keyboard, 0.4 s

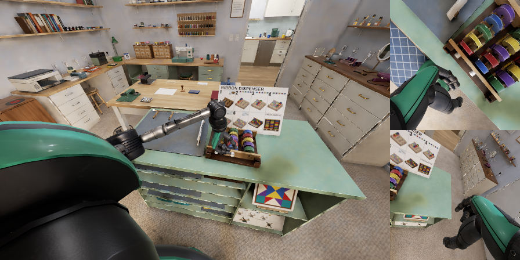R 469 208 166, -1 100 -1, 58 1 82, 46, tips 15 5 124, 15 89 126, 7 44 74, -10 40 66, -22 39 60. L 155 453 399, 74 64 -22, 61 -77 -19, 23, tips 15 -28 124, 23 -66 125, 6 -66 125, -10 -41 66, -21 -39 60. Base. Head 36 38. Camera 595, -2 64 76, 100 2 0

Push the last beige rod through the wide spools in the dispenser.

B -12 73 -5.5
